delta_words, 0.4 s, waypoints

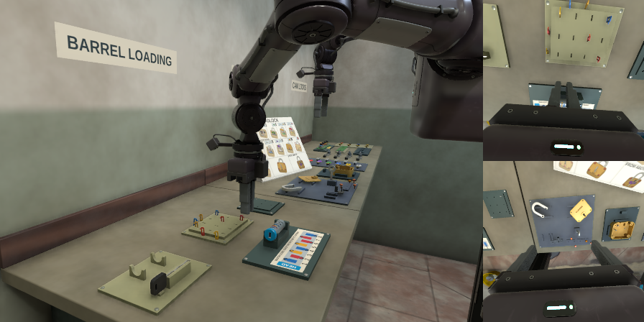R 293 38 1158, 0 100 0, 43 0 90, 110. L 19 243 691, 2 100 0, 44 0 90, 10. Base. Camera 325, 0 19 98, 100 -3 0

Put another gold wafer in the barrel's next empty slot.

R right 0 L left 99 down 20 away 33 tipnear 1 tipright 1 B500500500
